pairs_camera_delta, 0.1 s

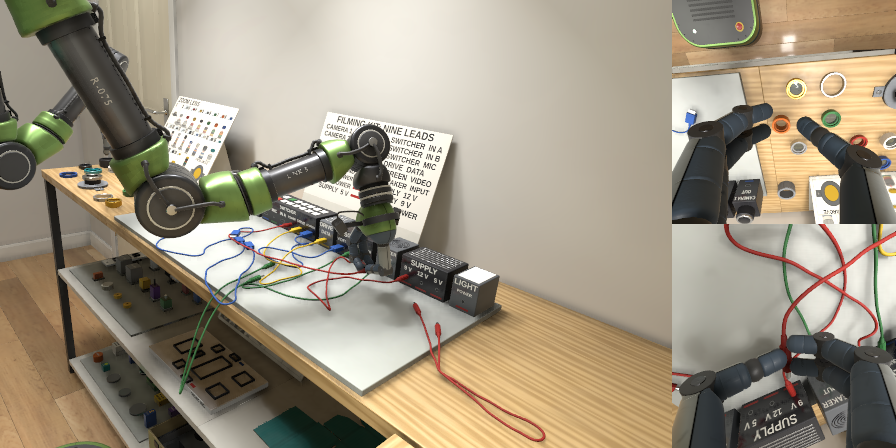R 60 92 914, -11 85 51, -46 -50 73, 1, tips 0 -6 127, 12 11 131, -12 12 130. L -614 -207 1290, -7 94 33, -56 -31 77, 24, tips 0 21 146, 12 -19 147, -12 -20 147. Base. Camera 447, 7 -94 -33

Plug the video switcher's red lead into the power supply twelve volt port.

R: position x=+39 y=+17 z=-10 rotation rx=+4.4 ry=-9.9 rz=+2.1 grip=-1 thumb thumb_x=+0 thumb_y=+13 thumb_z=-8 index index_x=+0 index_y=-16 index_z=-10 middle middle_x=+0 middle_y=-11 middle_z=-7 | L: position x=+0 y=+0 z=+0 grip=+1 thumb thumb_x=+0 thumb_y=+0 thumb_z=+0 index index_x=+0 index_y=+0 index_z=-1 middle middle_x=+0 middle_y=+0 middle_z=+0 | base forward=+0 left=+0 turn_left=+0.0
